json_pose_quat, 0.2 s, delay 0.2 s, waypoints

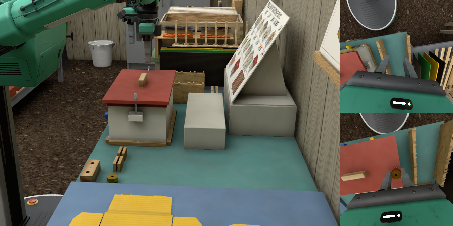R 460 57 975, 0 -1 -100, 0 100 -1, 27. L 390 227 1001, 0 0 -100, 34 94 0, 43. Base. Camera 652 -1400 1344, -8 93 -36, 100 8 0
{"right": {"position": [0.460, 0.057, 0.975], "rotation": [0.000, 0.000, 1.000, -0.003], "gripper": 0.027}, "left": {"position": [0.390, 0.227, 1.001], "rotation": [0.002, -0.172, -0.985, 0.002], "gripper": 0.043}, "base": [0.000, 0.000, 0.000]}

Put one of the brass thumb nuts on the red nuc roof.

{"right": {"position": [0.460, 0.057, 0.965], "rotation": [-0.003, -0.006, 1.000, 0.000], "gripper": 0.000}, "left": {"rotation": [0.002, -0.170, -0.985, 0.001]}, "base": [0.000, 0.000, 0.001]}
